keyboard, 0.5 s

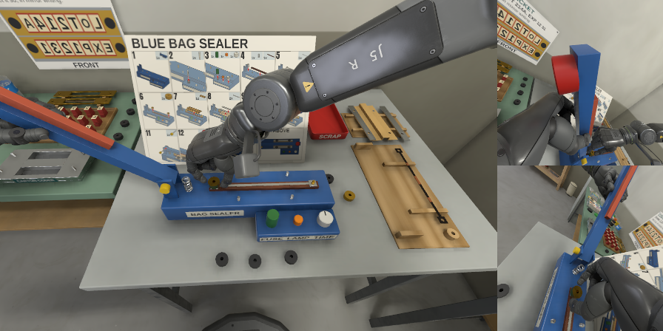R -67 356 255, -1 100 0, -98 -1 21, 17, tips 16 24 124, 15 68 125, 7 44 65, -10 42 57, -22 41 52. L -291 204 246, 98 17 4, 4 0 -100, 16, tips 15 -25 124, 15 -66 126, 6 -45 62, -10 -43 55, -22 -41 51. Base. Head -4 40. Camera 447, 1 77 64, 100 -1 0

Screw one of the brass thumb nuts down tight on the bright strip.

R> d1 f1 w2 q52 middle 0 0 5 ring 0 -1 5 little 0 0 3 L> d1 w1 x15
